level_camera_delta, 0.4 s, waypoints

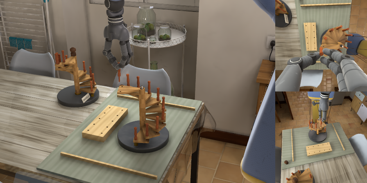R -103 617 1440, -1 100 1, 88 1 -47, 1, tips 0 -13 176, 15 14 179, -15 8 177. Base. Camera 1735, -1 46 89, 100 3 0

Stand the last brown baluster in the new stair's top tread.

R505506487499500499499t500503499i500495498m500501500 B500500500
